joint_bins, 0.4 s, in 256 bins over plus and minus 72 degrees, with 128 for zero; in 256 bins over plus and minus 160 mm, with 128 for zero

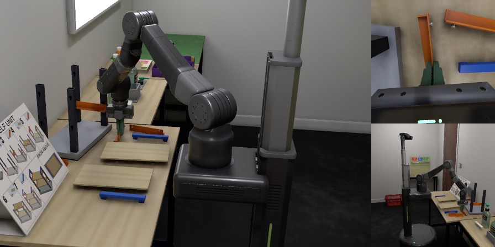R joints 43 68 66 0 46 46, 460 -459 804, 0 0 -100, -100 -2 0, 2. Torso joints 525. Base. Camera 37 1530 1669, 7 -92 -37, -100 -8 3

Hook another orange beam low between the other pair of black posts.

128 123 129 128 132 128 1 128 128 128 128
